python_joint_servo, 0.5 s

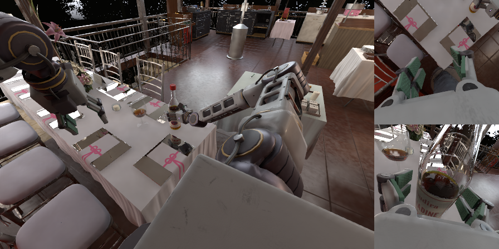R joints 51 97 -94 100 132 32 -33, 534 -698 119, 90 -32 -30, -34 -94 -1, 105. L joints 104 0 -82 84 -87 84 -125, 489 -226 401, 19 -24 -95, -51 -85 11, 70. Torso joints 348. Camera 69 -77 681, 39 -65 -65, -86 -51 0
right.servo_j([0.893, 1.691, -1.644, 1.741, 2.305, 0.565, -0.571])
right.gripper.move(0.105)
left.servo_j([1.817, 0.001, -1.430, 1.465, -1.520, 1.466, -2.173])
left.gripper.move(0.070)
torso.move(0.348)

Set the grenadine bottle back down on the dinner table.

right.servo_j([0.853, 1.822, -1.670, 1.908, 2.265, 0.635, -0.547])
right.gripper.move(0.112)
left.servo_j([1.817, 0.002, -1.430, 1.468, -1.520, 1.466, -2.172])
left.gripper.move(0.071)
